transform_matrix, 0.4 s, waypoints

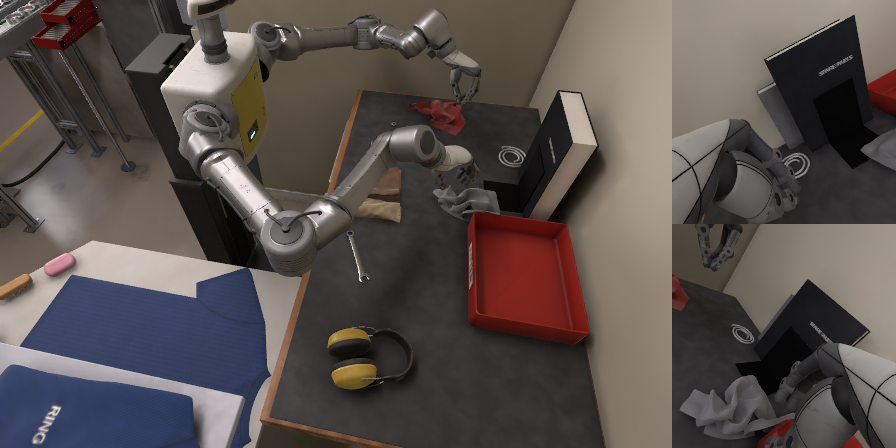R 710 -142 1094, 19 8 -98, 82 53 21, 36, tips 14 25 134, 25 77 135, 6 77 135, -11 77 131. L 733 187 1124, 10 -17 -98, -99 1 -10, 0, tips 18 -46 134, 26 -56 136, 7 -55 135, -11 -56 132. Base. Camera 554 -904 1820, -12 61 -78, 98 19 -1
right matrix: -0.539 0.820 0.192 0.710 0.842 0.533 0.084 -0.142 -0.033 0.207 -0.978 1.094; gripper: 0.036; thumb: 0.014 0.025 0.134; index: 0.025 0.077 0.135; middle: 0.006 0.077 0.135; ring: -0.011 0.077 0.131
left matrix: -0.028 -0.994 0.101 0.733 -0.985 0.010 -0.172 0.187 0.170 -0.104 -0.980 1.124; gripper: 0.000; thumb: 0.018 -0.046 0.134; index: 0.026 -0.056 0.136; middle: 0.007 -0.055 0.135; ring: -0.011 -0.056 0.132
base: 0.000 0.000 0.000

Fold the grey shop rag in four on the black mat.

right matrix: -0.826 0.488 0.282 0.774 0.530 0.843 0.095 -0.150 -0.192 0.228 -0.955 1.087
left matrix: -0.028 -0.995 0.101 0.733 -0.985 0.011 -0.173 0.187 0.171 -0.104 -0.980 1.124; thumb: 0.018 -0.049 0.133; index: 0.025 -0.054 0.135
base: 0.000 0.000 0.001
